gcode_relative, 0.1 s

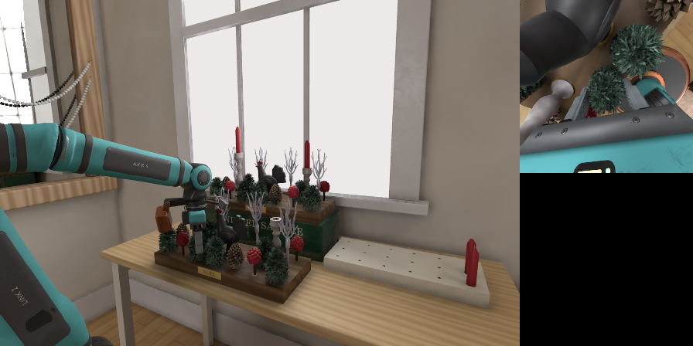R 396 -9 88, 0 0 -100, -61 -79 0, 58. Camera -162 -694 445, 78 60 -15, 61 -79 -2

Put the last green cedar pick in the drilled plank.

G91 G1 X0.0 Y0.0 Z0.0 A0.0 B0.0 C0.0 S72.6
